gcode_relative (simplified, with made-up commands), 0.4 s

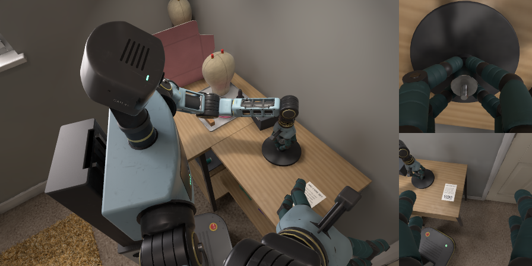R 341 -262 529, 65 36 -67, 48 -88 -1, 112, tips 19 -66 131, 19 66 131, -19 66 131, -19 -66 131. L 523 206 55, 0 0 -100, -49 87 0, 2, tips 19 8 131, 19 -11 132, -19 -13 132, -19 11 132. Base. Camera 170 -363 934, 1 64 -77, 97 -19 -14

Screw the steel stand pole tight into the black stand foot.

T2 G91 G1 X0.6 Y0.0 Z-0.8 A0.1 B0.1 C-28.5 S0.0
T2 M100 (thumb) -0.5 -9.4 -4.6
T2 M100 (index) 0.0 15.0 -6.7
T2 M100 (middle) 0.0 14.8 -6.9
T2 M100 (ring) 0.0 -15.0 -7.4
